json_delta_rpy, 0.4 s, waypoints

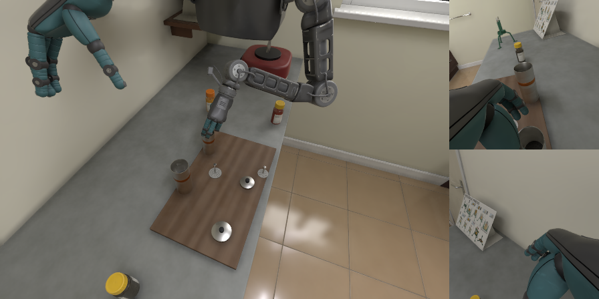R 698 -45 503, 39 25 -89, 41 -91 -7, 96, tips 15 -12 123, 21 106 124, 4 106 125, -13 107 122. L 375 12 149, 6 -34 -94, -98 -17 0, 60, tips 15 -9 125, 24 -84 126, 6 -84 125, -10 -40 66. Base. Camera 890 261 681, -62 -22 -76, -34 94 1

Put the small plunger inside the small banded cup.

{"right": {"position": {"x": 0.0, "y": -0.1, "z": 0.1}}, "left": {"position": {"x": -0.1, "y": 0.1, "z": 5.7}, "rotation": {"roll": 0.1, "pitch": 0.1, "yaw": 0.0}, "thumb": {"thumb_x": 0.0, "thumb_y": -0.1, "thumb_z": 0.0}, "index": {"index_x": -1.0, "index_y": -1.0, "index_z": 0.0}, "middle": {"middle_x": 0.0, "middle_y": 1.0, "middle_z": 0.0}, "ring": {"ring_x": 0.0, "ring_y": 0.0, "ring_z": 0.1}}, "base": {"forward": 0.1, "left": 0.0, "turn_left": 0.0}}
